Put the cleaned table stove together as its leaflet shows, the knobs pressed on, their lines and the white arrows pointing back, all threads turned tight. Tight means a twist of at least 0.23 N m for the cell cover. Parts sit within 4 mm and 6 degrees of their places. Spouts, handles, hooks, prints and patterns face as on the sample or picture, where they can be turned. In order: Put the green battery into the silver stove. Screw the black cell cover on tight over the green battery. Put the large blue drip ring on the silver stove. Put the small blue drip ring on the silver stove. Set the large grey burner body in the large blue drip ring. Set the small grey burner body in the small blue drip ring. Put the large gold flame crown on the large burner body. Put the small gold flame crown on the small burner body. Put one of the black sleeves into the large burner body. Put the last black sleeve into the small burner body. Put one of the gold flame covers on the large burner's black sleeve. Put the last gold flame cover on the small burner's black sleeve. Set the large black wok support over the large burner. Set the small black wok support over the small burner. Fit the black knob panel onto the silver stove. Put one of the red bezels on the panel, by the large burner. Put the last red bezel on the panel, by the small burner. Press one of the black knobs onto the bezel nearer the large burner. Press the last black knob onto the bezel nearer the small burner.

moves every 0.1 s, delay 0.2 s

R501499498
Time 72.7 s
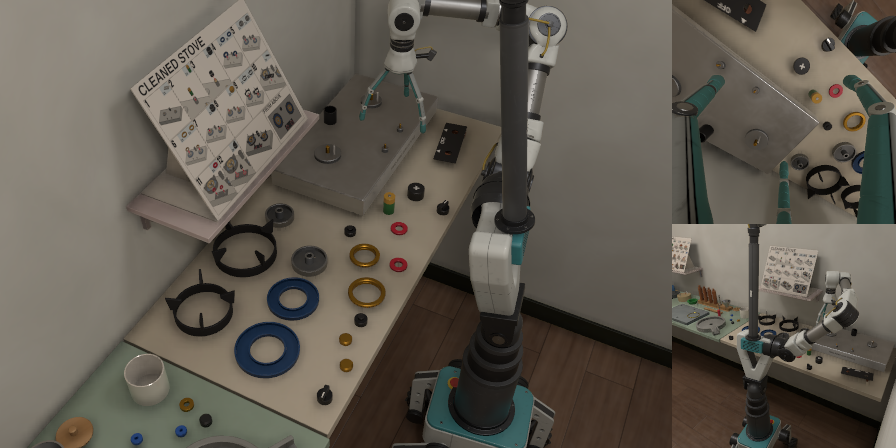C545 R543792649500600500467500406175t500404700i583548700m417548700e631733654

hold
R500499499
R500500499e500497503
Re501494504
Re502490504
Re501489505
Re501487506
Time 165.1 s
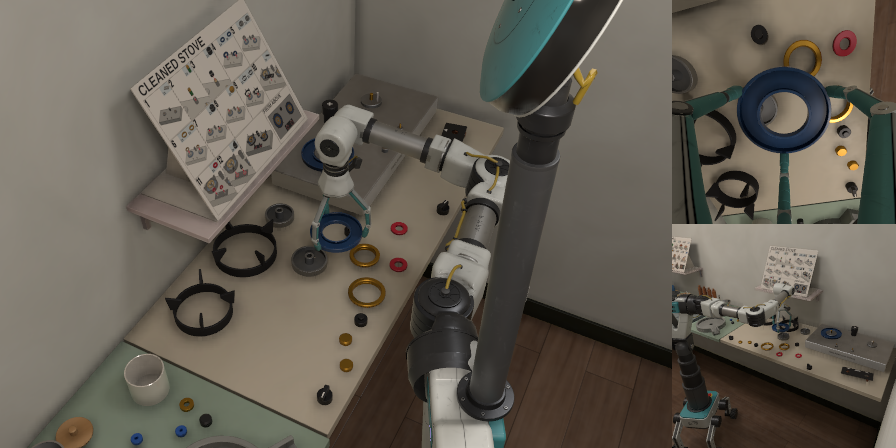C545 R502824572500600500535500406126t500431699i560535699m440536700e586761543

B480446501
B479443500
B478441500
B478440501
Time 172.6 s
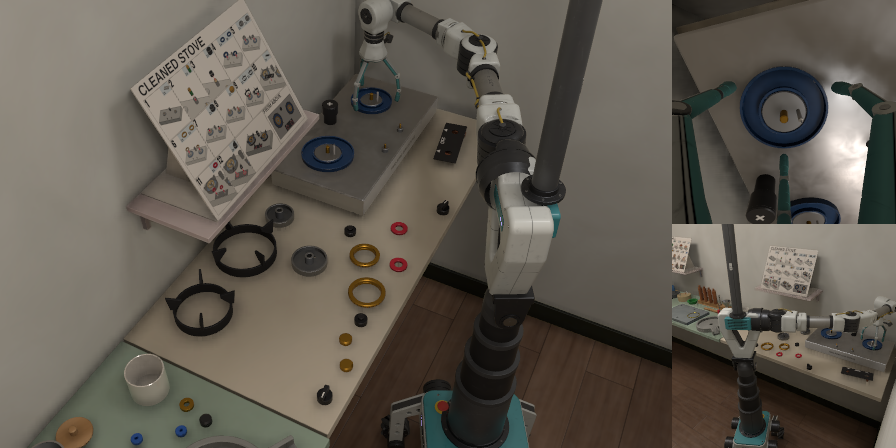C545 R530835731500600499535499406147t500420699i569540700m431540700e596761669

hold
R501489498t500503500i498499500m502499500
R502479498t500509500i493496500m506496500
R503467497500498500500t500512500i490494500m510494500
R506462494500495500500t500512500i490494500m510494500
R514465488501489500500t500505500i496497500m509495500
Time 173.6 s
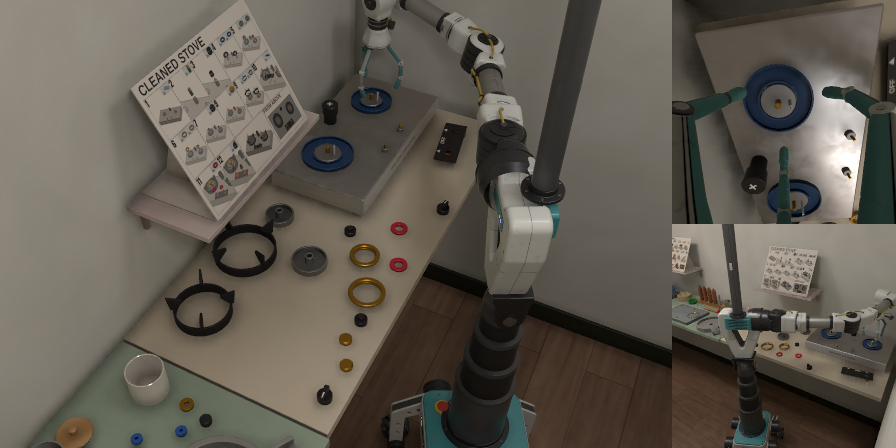C545 R534822728500600500545500410116t500435699i557533700m445532700e602760669

R535498472499475500500t500496500i503502500m497502500
R535499471500475500500
R535499472500476500500
R532500474500480500500
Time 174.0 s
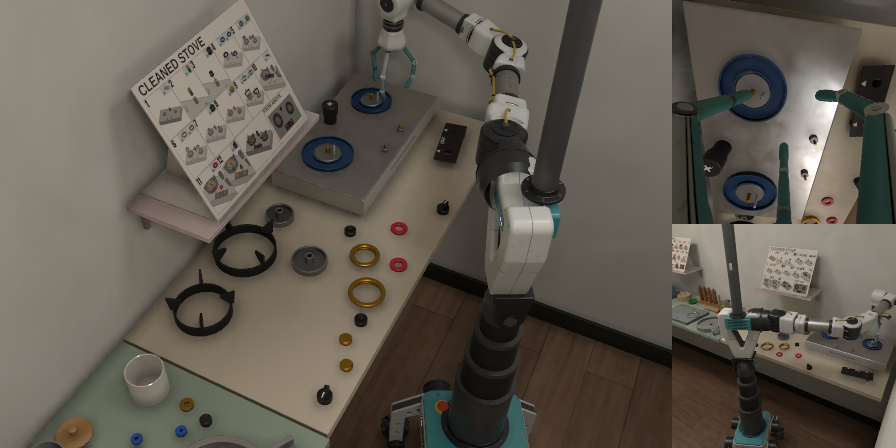C545 R544819720500600501567501425105t500440700i551529700m449529700e617760667

R527500478499484500500
R518500485499490499500
R510499491
hold
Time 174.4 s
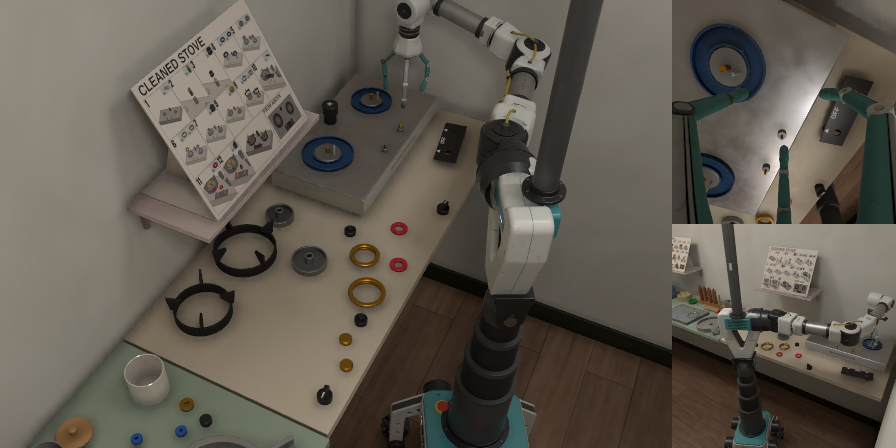C545 R555820712499600501583501444111t500438699i553531700m447531700e630760663

hold
hold
hold
B501502500
B503507500
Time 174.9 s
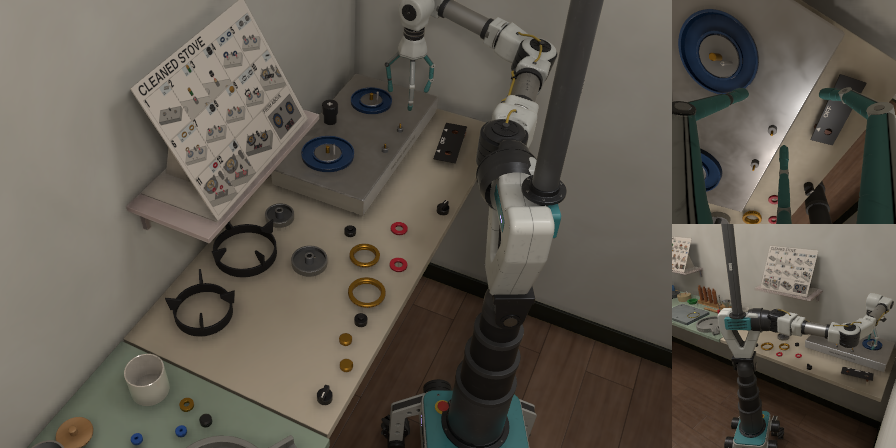C545 R558820710500600500585500447111t500438699i553531700m447531700e633760662

B505515500
B508523499
B511530499
B514537499
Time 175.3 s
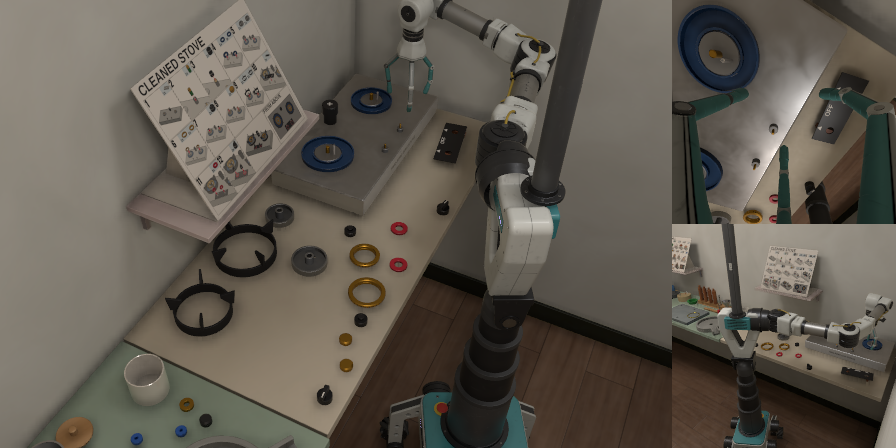C545 R556820709500600500585500447111t500438699i553531700m447531700e632760659

B516543499
B518548499
B520552499
B521557499
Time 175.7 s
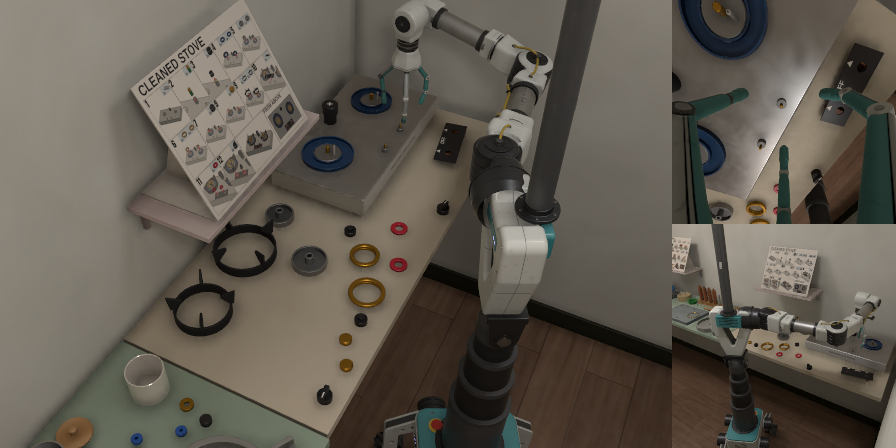C545 R551820692500600500585500447111t500438699i553531700m447531700e626760643

B523560499
B524563499
B524565499
B524566498
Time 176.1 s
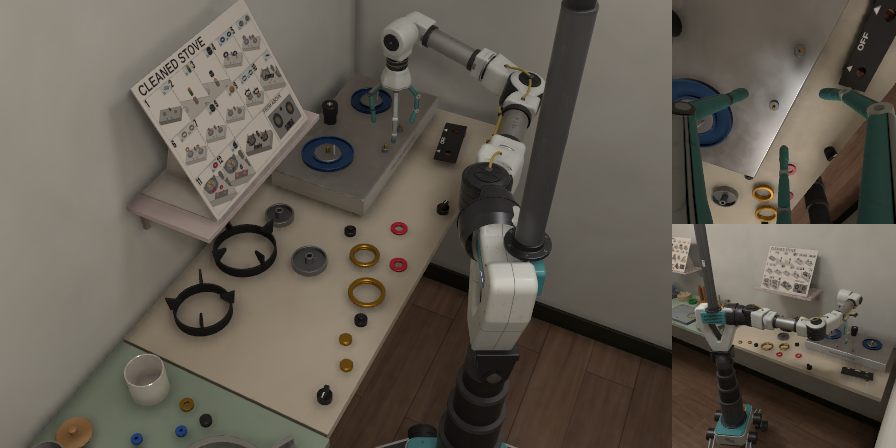C545 R542820668500600500585500447111t500438699i553531700m447531700e617760619

B525566498
B525565499
B524563499
B523560499
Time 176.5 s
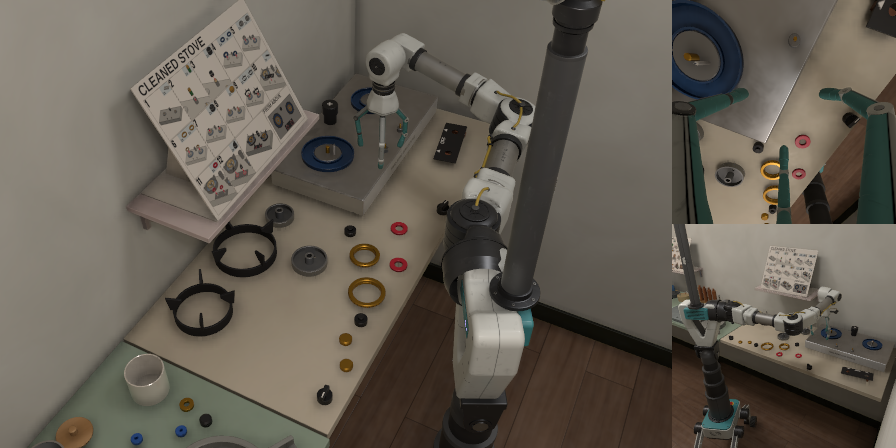C545 R531819640500600500584500446111t500438699i553531700m447531700e606760590

B522557499
B520553499
B518548499
B515542499
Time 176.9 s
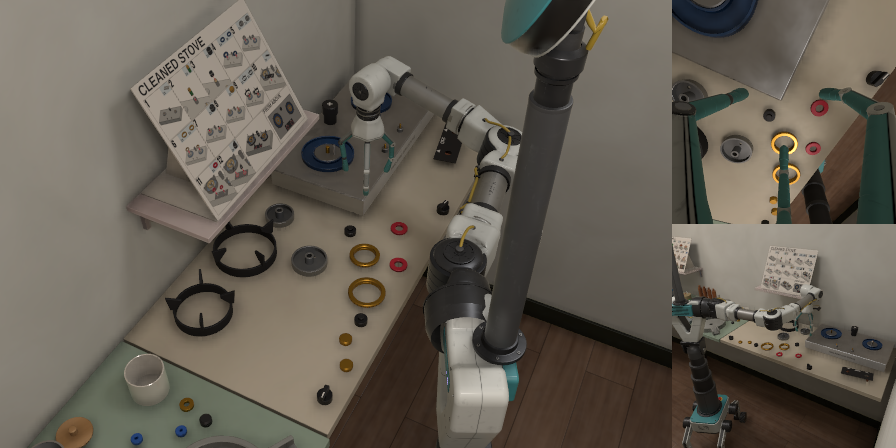C545 R520819613500600500584500446111t500438699i553531700m447531700e595760564

B513536499
B511529499
B508522499
B505514500
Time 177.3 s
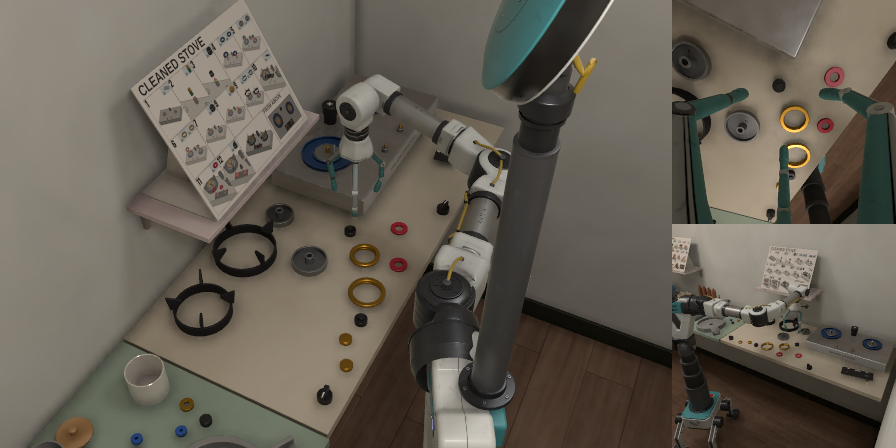C545 R513819595500600501584500446111t500438699i553531700m447531700e587760545

B503507500
hold
hold
hold
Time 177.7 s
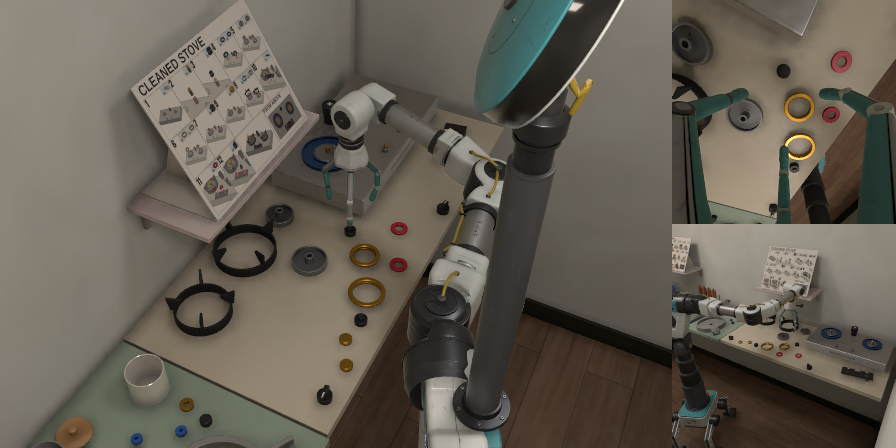C545 R511819588500600501584500446111t500438699i553531700m447531700e584760539

hold
hold
hold
hold
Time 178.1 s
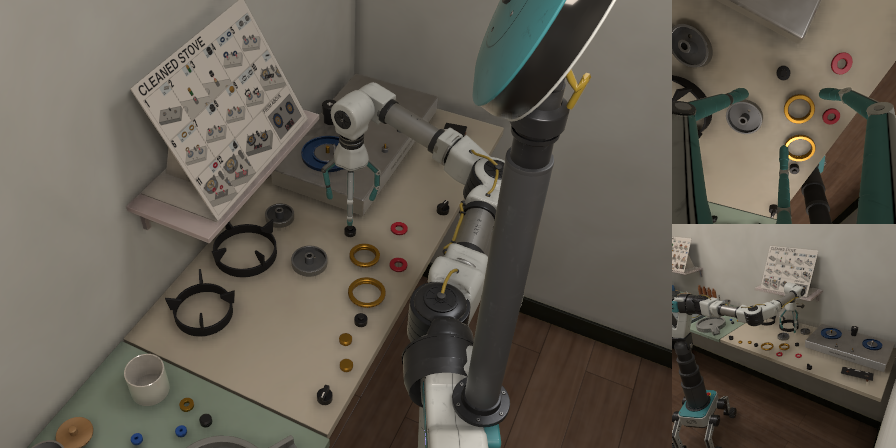C545 R511820589500600500584500446111t500438699i553531700m447531700e584760539

hold
hold
R493501494500496500500
R485504490500492500500
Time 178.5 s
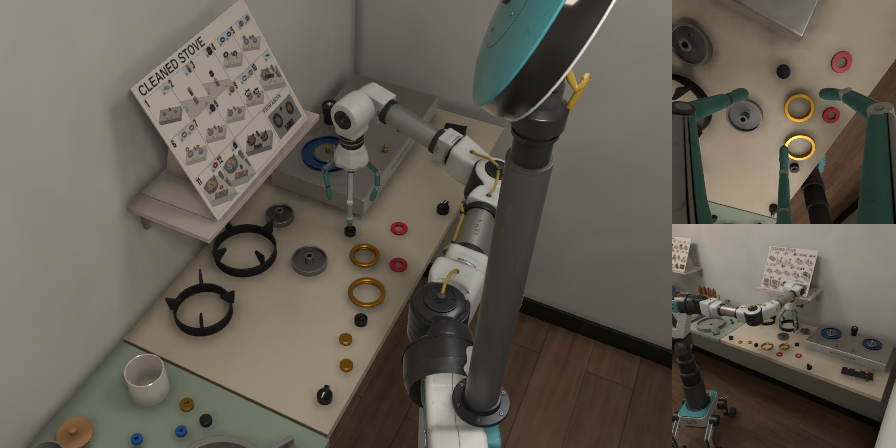C545 R511820588500600500584500446111t500438699i553531700m447531700e585760538

R475507485500486500500
R470510482500481500500
R467511480500478500500
R465512479500476500500
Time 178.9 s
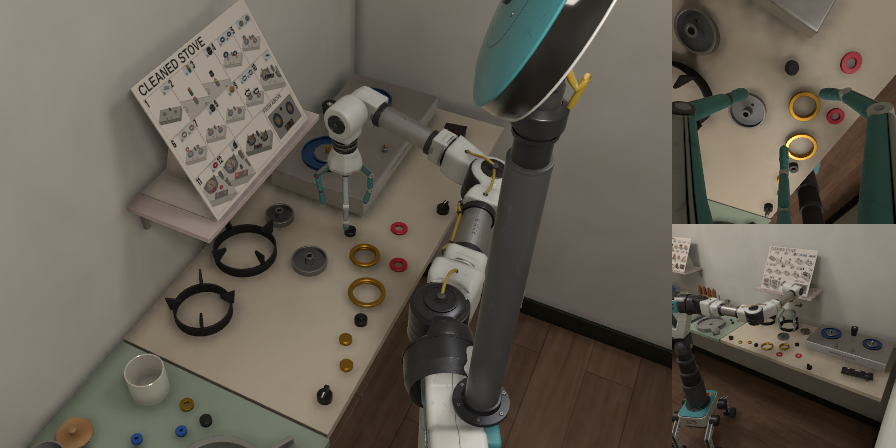C545 R506821586500600500589500454111t500438699i553531700m447531700e583760539

R465513479500476500500
R465514479500475501500e476505508
R467517480500476501500
R470521482500476501500
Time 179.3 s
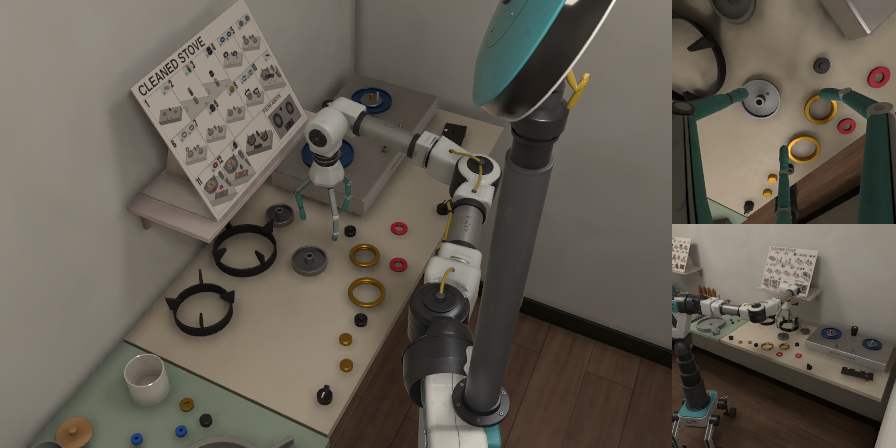C545 R494826579501600500598500479111t500438699i553531700m447531700e577760541

R477528486500481500500
R485533490500486500500
R493534494500492500500
R498531496
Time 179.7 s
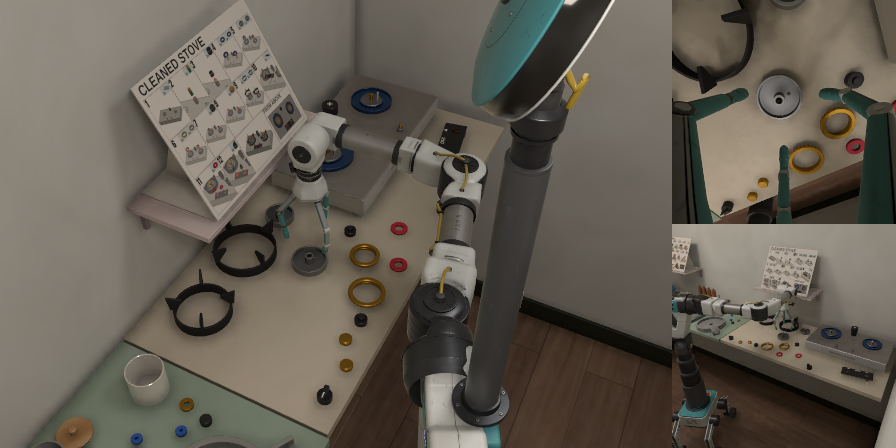C545 R485834574500600500600500504111t500438699i553531700m447531700e570761543

R500520498
hold
hold
R501500498
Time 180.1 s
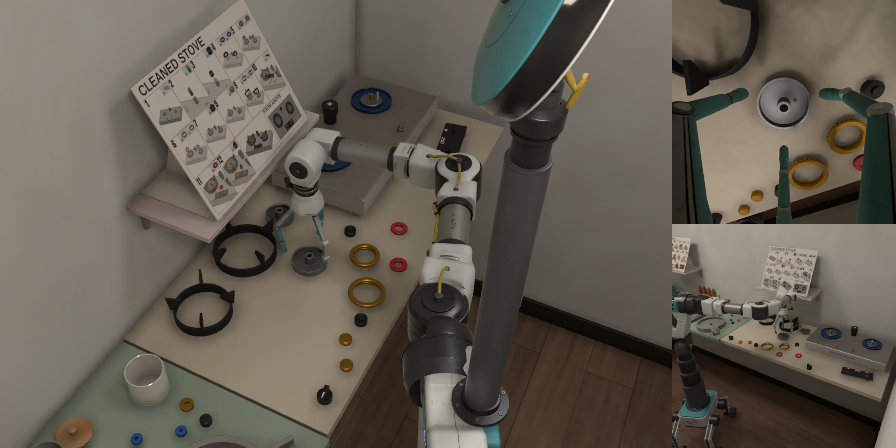C545 R483843573500600500600500509111t500438699i553531700m447531700e568761544

hold
hold
R501504499
R502511499
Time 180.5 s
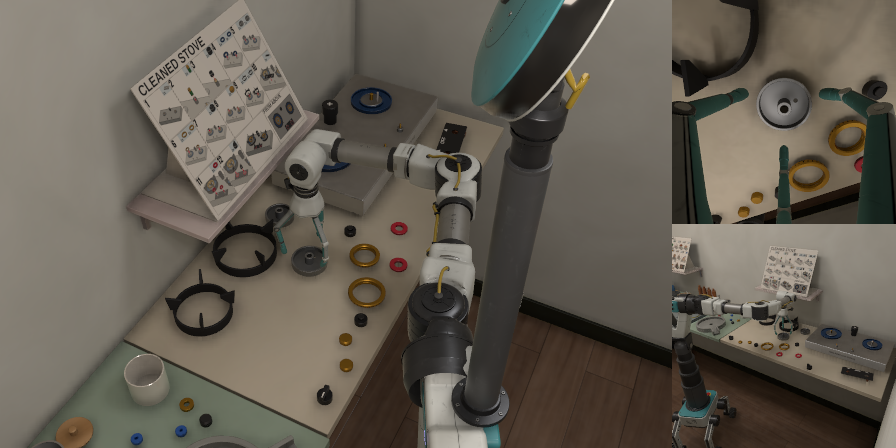C545 R483844573500600500600500509111t500438699i553531700m447531700e568761544

R502519499
R501524499
R501523498
R501519498e496504501
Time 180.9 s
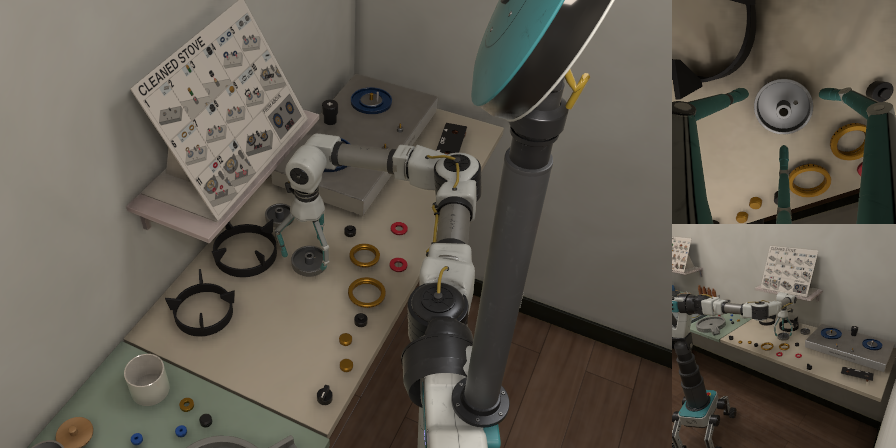C545 R484848573500600500600500509111t500438699i553531700m447531700e568761544

R501511498500499501500
hold
hold
R501499499500500500500
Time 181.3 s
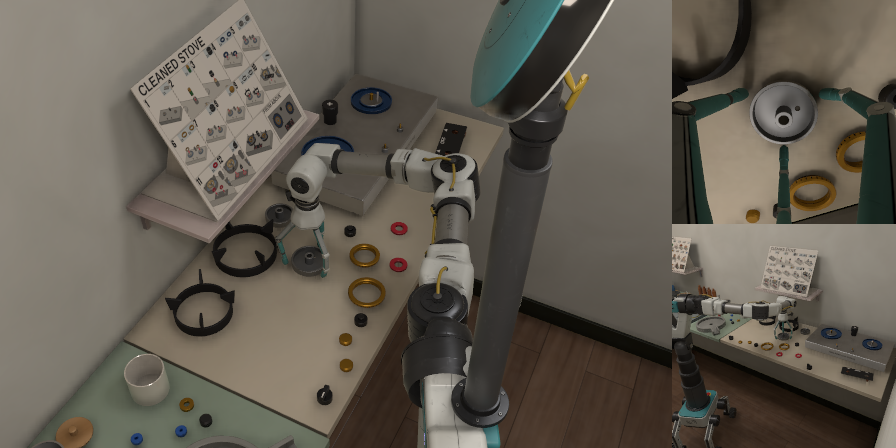C545 R484854573500600500600500510111t500438699i553531700m447531700e567761544

hold
hold
Rt500505500i496498500m504498500
hold
Rt500505500i496498500m504498500
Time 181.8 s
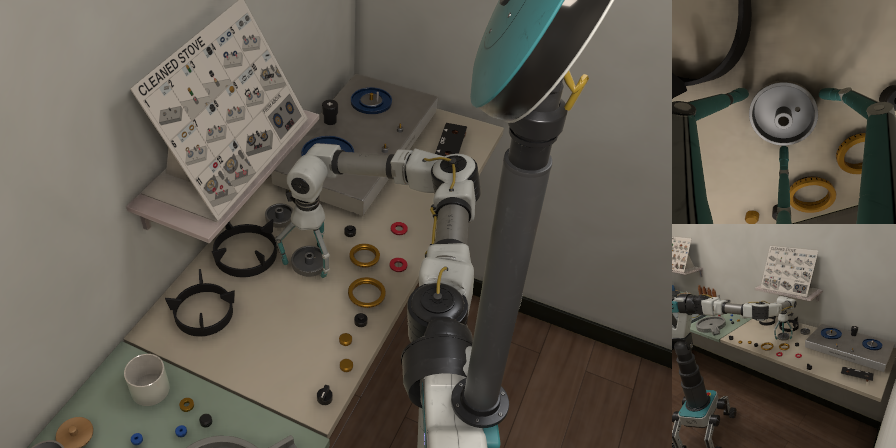C545 R484855573500600500600500510111t500438699i553531700m447531700e567762544

Rt500505500i496497500m504498500
Rt500505500i496497500m504498500
Rt500505500i496497500m504498500
Rt500505500i496498500m504497500
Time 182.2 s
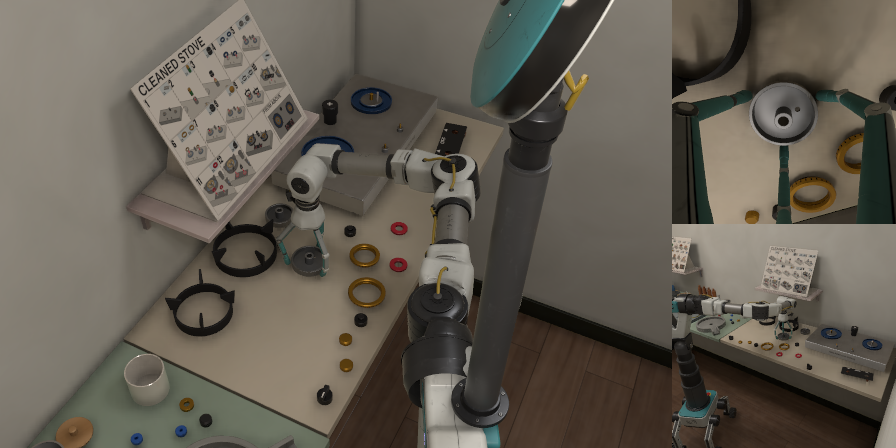C545 R484855573500600500600500510099t500445699i548528700m451528700e567762544

Rt500501500i499500500m500499500
Rt500507499i490494499m510494499
Rt500515498i480488497m520488497
Rt500521498i473484496m527485496
Rt500520498
R501492498m526485496
R501483498
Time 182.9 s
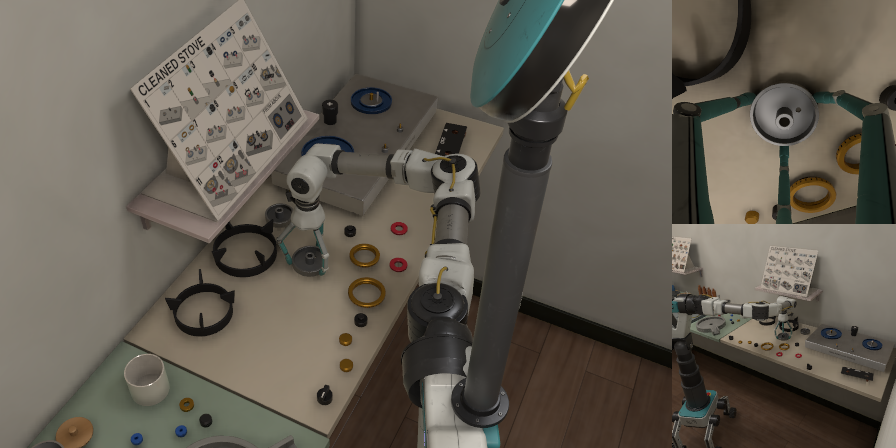C545 R484855573500600500600500510089t500450699i545526699m455527699e567762544

R501468498
R500452499
R501445499
R501449499e501501500
